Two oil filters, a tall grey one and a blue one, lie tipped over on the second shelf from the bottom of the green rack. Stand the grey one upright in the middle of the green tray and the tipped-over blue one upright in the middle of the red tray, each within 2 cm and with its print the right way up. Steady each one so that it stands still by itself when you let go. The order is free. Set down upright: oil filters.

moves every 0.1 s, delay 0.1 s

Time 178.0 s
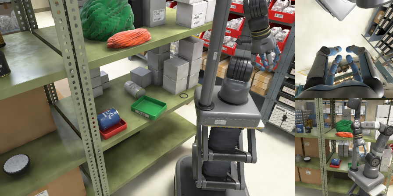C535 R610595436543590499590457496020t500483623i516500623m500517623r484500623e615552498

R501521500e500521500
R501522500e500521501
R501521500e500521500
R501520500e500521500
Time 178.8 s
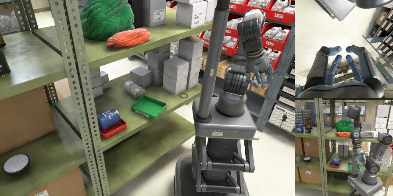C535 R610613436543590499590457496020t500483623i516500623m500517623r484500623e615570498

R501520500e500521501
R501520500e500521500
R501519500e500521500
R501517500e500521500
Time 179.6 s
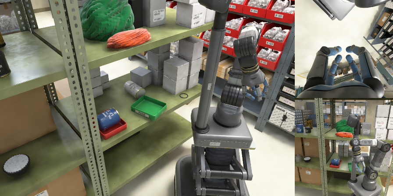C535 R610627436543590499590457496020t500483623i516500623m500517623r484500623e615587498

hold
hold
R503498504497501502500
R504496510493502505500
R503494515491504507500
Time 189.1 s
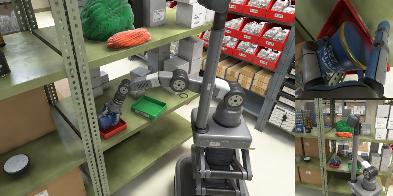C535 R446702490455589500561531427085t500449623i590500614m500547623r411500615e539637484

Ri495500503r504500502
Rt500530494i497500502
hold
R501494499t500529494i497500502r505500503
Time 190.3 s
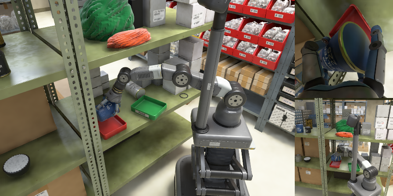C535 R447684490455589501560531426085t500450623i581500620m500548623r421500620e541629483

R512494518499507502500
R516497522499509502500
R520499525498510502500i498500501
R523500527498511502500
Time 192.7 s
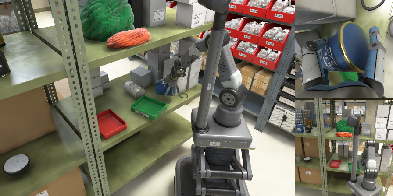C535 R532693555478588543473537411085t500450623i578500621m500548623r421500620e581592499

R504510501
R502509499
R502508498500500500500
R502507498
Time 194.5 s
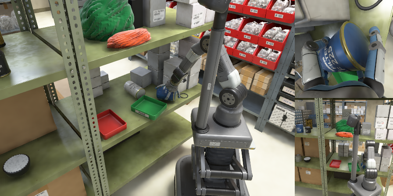C535 R533702555477588543472536411085t500450623i578500621m500548623r420500620e576596504

R501500499t500518498m500474495r503500501
R501501499t500503500m500495500r501500500
R501501499500499499500t500498500m500502500r500500501
Rt500497500m500504500r501500501
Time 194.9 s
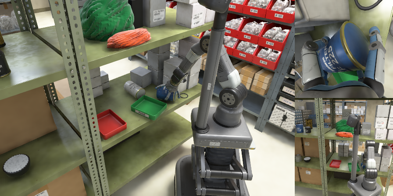C535 R533703555477588542472536411087t500448623i578500621m500549623r419500619e576596504

Rt500493500i503500498m500508500r498500499
Rt500487500i510500494m500515500r497500498
Rt500491500i514500491m500511500r489500492
Rt500496500r489500492
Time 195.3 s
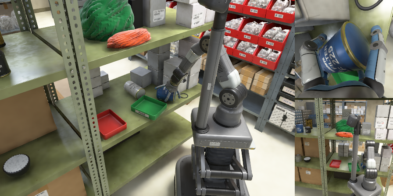C535 R533703555477588542473536411108t500438623i583500618m500560624r416500618e576596504

Ri509500493r491500493
Ri506500495r494500495
hold
hold
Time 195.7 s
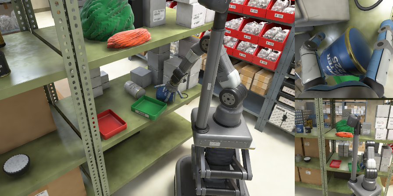C535 R534703555477588542473536411113t500437623i594500610m500563623r406500610e576596504

R501498500
Ri501500499
R501497499
R500495499
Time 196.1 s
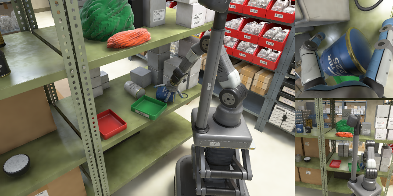C535 R534703555477588542473536411113t500437623i596500609m500563623r404500609e576596504

R499492499501500500500
R498490500502501499500
R497488501503501498500
R495485502503501496500
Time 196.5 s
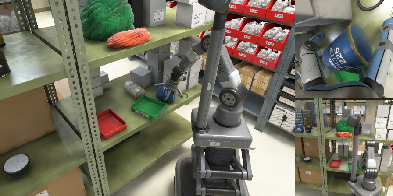C535 R533700555479587544473538412113t500437623i596500608m500563623r404500609e577595503

R493484501503501494500
R491484500503501493500
R490485499502501492500
R489487497499502490500
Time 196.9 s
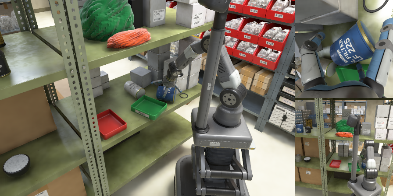C535 R529693556487587548476545414113t500437623i596500608m500563623r404500609e576594500

R488489495497502488500
R487492493495502487500
R487494493493503487500
R488497494491504488500
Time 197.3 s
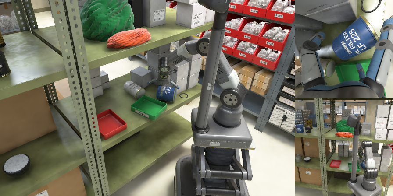C535 R524689553505590544481544412113t500437623i596500608m500563623r404500609e571597499

R490500497491504489500
R492502500491505489500
R494504502492506490500
R497507504493506490500
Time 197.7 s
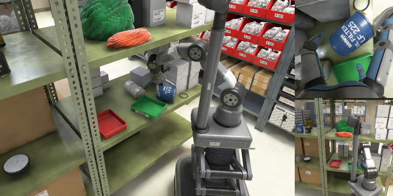C535 R520690552524592530481535408113t500437623i596500608m500563623r404500609e562606503

R500508506493506491500
R502508506494507492500
R504509506495507492500
R506509506496506493500
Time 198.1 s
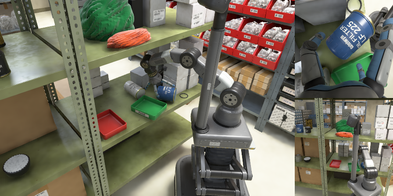C535 R520694554539590517476528407113t500437623i596500608m500563623r404500609e554619509

R507510506496505494500
R507510506497505495500
R507509505498505496500
R507509504499504496500
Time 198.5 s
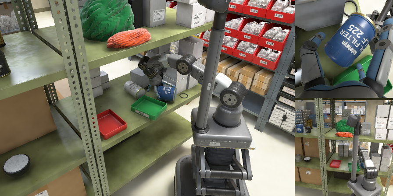C535 R523698557548587509471525408113t500437623i596500608m500563623r404500609e551630514

R507509504499503497500
R506510504499502498500
R505508502500502499500
R503503500500501499500
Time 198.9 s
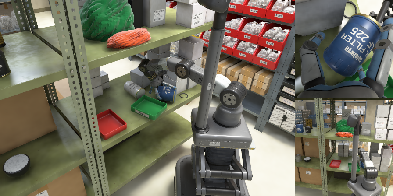C535 R526703559552585505468525409113t500437623i596500608m500563623r404500609e550637517

hold
hold
hold
R500499498t500509500m500491500
R499499497t500512500m500489500
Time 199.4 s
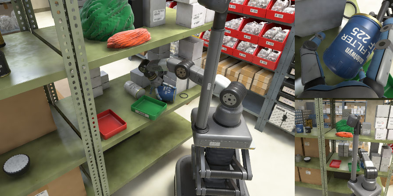C535 R526704559553585505468525409113t500437623i596500608m500563623r404500609e550639517

Rm500489500
Rt500506500m500489500
Rt500504500m500502500
Rt500504500
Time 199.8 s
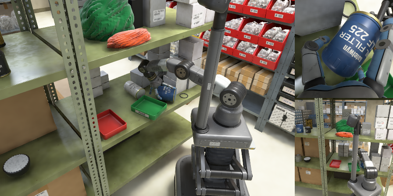C535 R525704558552585505468525409090t500449623i596500608m500552623r404500609e550639517

Rt500497500m500494500
Rt500504500i496500503m500480498r503500503
Rt500511500i495500504m500469496r505500504
Rt500515499i495500504m500472495
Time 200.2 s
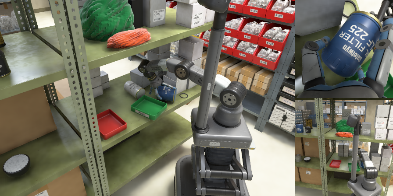C535 R525704558552585505468525409088t500449624i595500609m500550623r404500609e550639517

Rt500521497i495500504m500471494r505500504
Ri495500504r505500504
Ri494500504r506500504
Rt500519497r506500504
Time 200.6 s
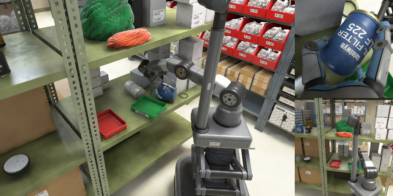C535 R525704558552585505468525409085t500449623i590500613m500547623r410500614e550639517

R501498499i494500504r506500504
R503494498499500501500t500520498r506500503
R505489497498500502500
R508483495496500503500i494500504r504500502
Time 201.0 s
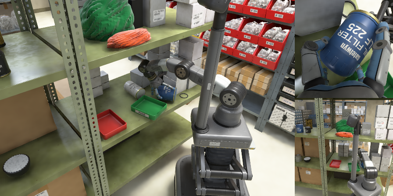C535 R526703558552585504468524409085t500449623i588500615m500547623r417500619e550638517

R511479493494499503500i494500503r504500502
R514473490492498503500i494500503r504500502
R515468488490496503500t500521498i494500503
R510466487489493503500
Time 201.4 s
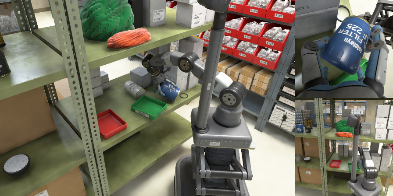C535 R530695555548587497468515406085t500449623i581500619m500547623r423500621e555626516

R502467487489490502500t500520498i496500502
R492469485491489500500
R484471481493490500500
R478477475496492499500
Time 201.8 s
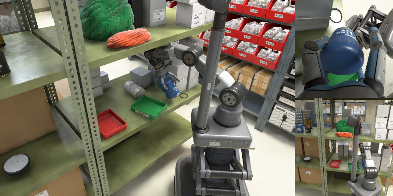C535 R531682550547588490481499402085t500449623i576500621m500547623r424500622e558619514

R473484470499494499500
R469491468502497502500
R467497468503500505500
R465499469504501509500
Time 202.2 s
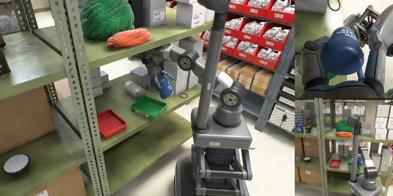C535 R519675538547588493490497401085t500449623i576500622m500547623r424500622e552622508

R463501472504501512500
R462500475503501515500
R462500476502502516500
R462499477502502517500
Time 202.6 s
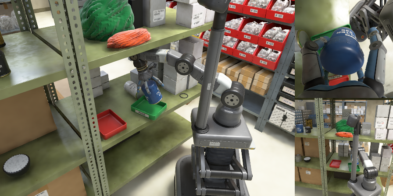C535 R502677526532595497489501401085t500449623i576500622m500547623r424500622e547624501

R462499477502501518500
R462498478502500518500
R462497478501499518500
R462496478502498517500
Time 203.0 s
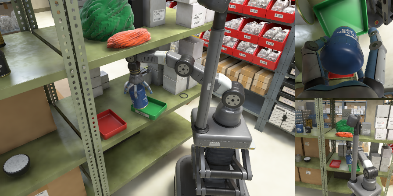C535 R484677516507600500487501401085t500449623i576500622m500547623r424500622e546623496

R462496476503498517500
R463496476503497517500
R465495476502497517500
R468495477502497515500
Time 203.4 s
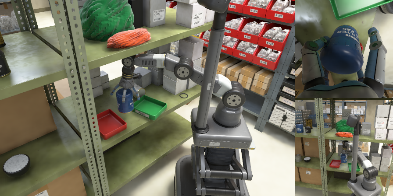C535 R467677506483598503491501400085t500449623i576500622m500547623r424500622e544624490

R471496478502497514500
R474498479502498513500
R477499481501499512500
R481501484500500510500
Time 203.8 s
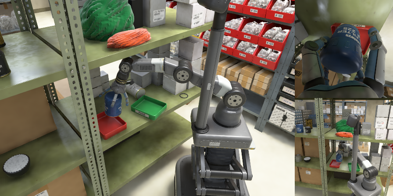C535 R453677496463593504494502400085t500449623i576500622m500547623r424500622e542626485

R485503486500500509500
R488503488499501507500
R491502491499501505500
R496501495499501503500
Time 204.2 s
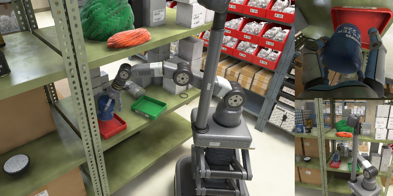C535 R445679490452588504494501400085t500449623i576500622m500547623r424500622e541628482

hold
R502497500500500501500
hold
hold
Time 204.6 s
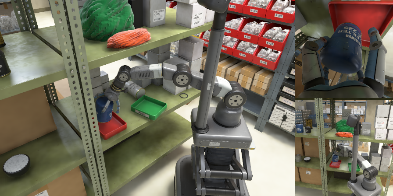C535 R444680488450587504493500400085t500449623i576500622m500547623r424500622e541628482

hold
hold
R502497500
hold
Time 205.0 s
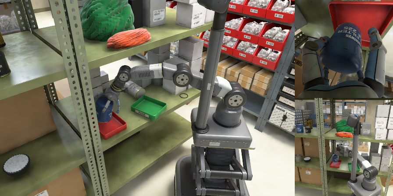C535 R444680488450586504493500400085t500449623i576500622m500547623r424500622e541628482

hold
R502497500
hold
hold
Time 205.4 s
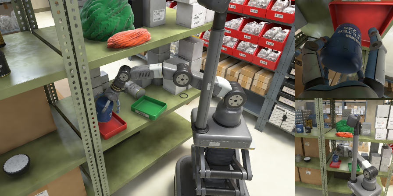C535 R444679488450586504493500400085t500449623i576500622m500547623r424500622e541628482

R507504498
R513510497
R513514497
R510517497
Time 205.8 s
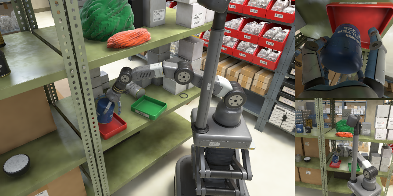C535 R446682488450586504493500400085t500449623i576500622m500547623r424500622e543623481

R506517498
R503514499
R502510500
R501508500
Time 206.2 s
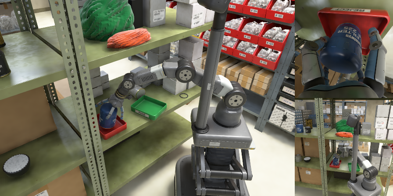C535 R448690487450586504493500400085t500449623i576500622m500547623r424500622e544622481

R498504501499500500500
R495502502498500499500
R493502503498500500500
R494502503498500501500
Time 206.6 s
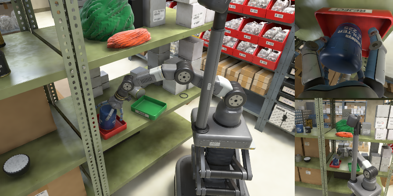C535 R447692488450587502493499400085t500449623i576500622m500547623r424500622e542626482

R497501501
R500500500500500501500
hold
hold
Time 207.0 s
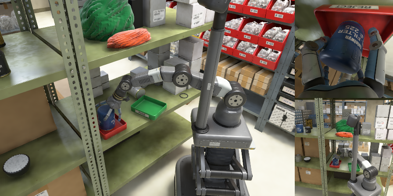C535 R445693488449586501493497400085t500449623i576500622m500547623r424500622e541629482

R501498500
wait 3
R501499500t500518498m500476496
Rt500507500m500490500
Rt500499500m500501500
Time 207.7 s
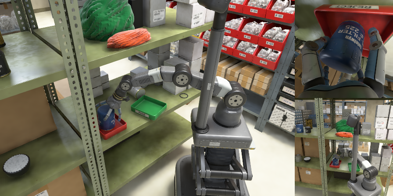C535 R445693488449586501493497400085t500449623i576500622m500547623r424500622e541629482

R502499500t500497500m500503500
Rt500495501m500504500
Rt500490500i509500496m500513499r492500496
R501499500i514500492m500512500r488500493
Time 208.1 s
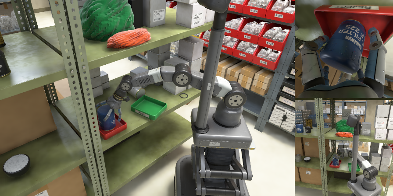C535 R445693488449586501493497400092t500445624i576500622m500550623r424500622e541628482

Rt500497499i513500492m500508500r488500493
Ri510500493r489500493
Ri509500493r491500493
R501498500r493500494
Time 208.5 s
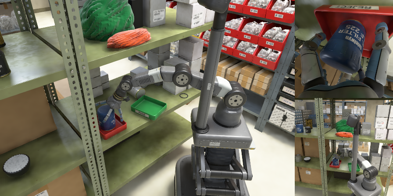C535 R445693488449586501493497400109t500439623i589500614m500561623r411500615e541629482

hold
Ri502500498r498500498
Rr498500498
Ri501500499r498500498
Rr498500498
R508495499501500498500
